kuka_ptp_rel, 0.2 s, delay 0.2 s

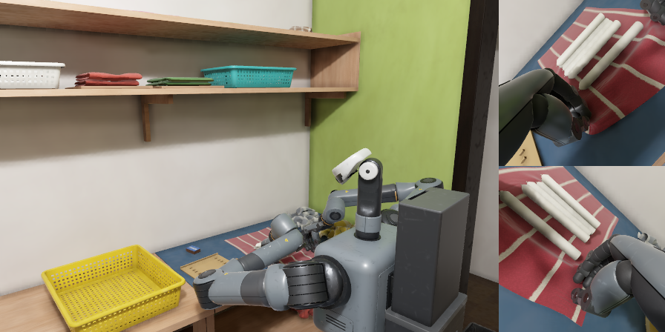R joints 116 116 -123 127 -107 49 -137, 462 -310 15, 0 0 -100, 100 -6 0, 7, tips 17 36 122, 25 59 123, 6 61 123, -14 63 121. L joints 65 30 -66 120 38 -90 73, 480 -101 16, 1 0 -100, -93 36 0, 0, tips 18 -46 119, 24 -56 123, 6 -59 123, -13 -57 121. Torso joints 464. Base. Camera -389 834 663, 72 -67 -20, -69 -73 -2

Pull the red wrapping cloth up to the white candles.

R: PTP_REL {A1 0.01, A2 0.05, A3 0.02, A4 0.04, A5 0.00, A6 0.03, A7 -0.01}
R: GRIP(24.5)
R: SET_thumb({thumb_x -0.2, thumb_y -1.1, thumb_z 0.6})
R: SET_middle({middle_x 0.0, middle_y 1.7, middle_z 0.4})
L: GRIP(1.2)
L: SET_thumb({thumb_x -0.2, thumb_y 3.0, thumb_z 1.2})
L: SET_index({index_x 0.0, index_y -1.1, index_z 1.1})
L: SET_middle({middle_x 0.0, middle_y -1.3, middle_z 1.5})
L: SET_ring({ring_x 0.1, ring_y 1.0, ring_z -0.5})
